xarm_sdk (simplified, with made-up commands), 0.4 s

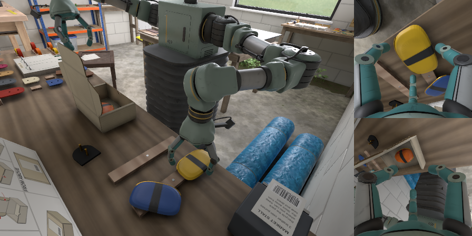R 524 -108 1031, 2 37 -93, -80 -55 -23, 73, tips 0 -44 147, 39 22 147, -39 23 147. L 458 451 830, 0 0 -100, 1 100 0, 105, tips 0 60 147, 53 -31 148, -52 -30 147. Base. Camera 768 664 1242, -59 -55 -59, -71 70 6
right.set_servo_cartesian([524.0, -107.7, 1030.6, -165.9, 16.9, -51.5])
right.set_gripper_position(436)
right.move_thumb(0.0, -44.3, 146.7)
right.move_index(38.5, 22.2, 146.5)
right.move_middle(-38.6, 22.5, 146.6)
left.set_servo_cartesian([458.0, 451.0, 830.3, 180.0, 0.0, 179.2])
left.set_gripper_position(626)
left.move_thumb(0.0, 59.9, 147.3)
left.move_index(52.9, -30.5, 147.6)
left.move_middle(-52.1, -29.8, 147.2)
base.move(0.0, 0.0, 0.0)

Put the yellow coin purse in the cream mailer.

right.set_servo_cartesian([524.0, -108.0, 1030.5, -165.8, 17.0, -51.5])
right.set_gripper_position(437)
right.move_thumb(0.0, -44.5, 146.1)
right.move_index(38.3, 22.6, 146.2)
right.move_middle(-38.5, 22.4, 147.2)
left.set_servo_cartesian([458.0, 451.4, 821.8, 180.0, 0.0, 179.2])
left.set_gripper_position(657)
left.move_thumb(0.0, 63.0, 146.4)
left.move_index(54.5, -31.3, 146.7)
left.move_middle(-54.5, -31.4, 146.3)
base.move(0.2, 0.1, 0.0)
